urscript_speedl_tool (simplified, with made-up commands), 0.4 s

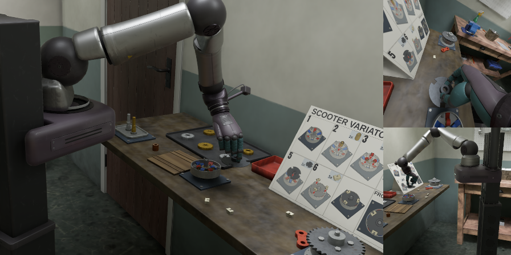R 168 512 1239, 20 98 6, 29 0 -96, 12, tips 15 28 124, 15 64 125, 7 45 63, -10 42 57, -22 41 51. Base. Camera 624, 2 33 94, 100 -7 0

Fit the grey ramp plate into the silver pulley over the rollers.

speedl(in_tool([-0.100, -0.110, -0.022, -0.14, -0.01, 0.63]), a=5)
rq_move(255)
set_thumb([0.000, 0.000, 0.000])
set_index([0.000, 0.000, 0.000])
set_middle([0.000, 0.000, 0.000])
set_ring([-0.001, 0.003, -0.003])
set_little([0.000, 0.000, 0.000])
set_base([0.000, 0.000, 0.000])
